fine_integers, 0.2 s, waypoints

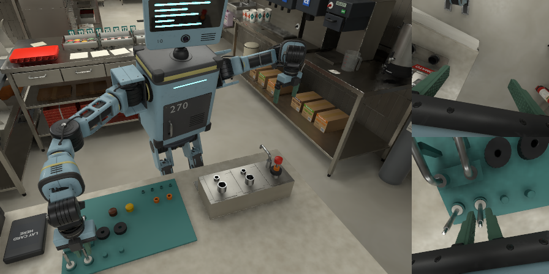R 481 -614 71, 0 0 -100, 22 97 0, 20. L 342 383 296, 0 0 -100, 0 100 0, 110. Base. Camera 1089 -547 906, -67 44 -60, 54 84 2
48051,-61447,7073,-3519,-31201,-24,1973,34162,38321,29640,27,-31390,8,11000,0,0,0

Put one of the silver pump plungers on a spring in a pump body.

48049,-61445,6273,-3439,-31286,89,1973,34155,38340,29643,28,-31419,20,11000,-55,-43,0
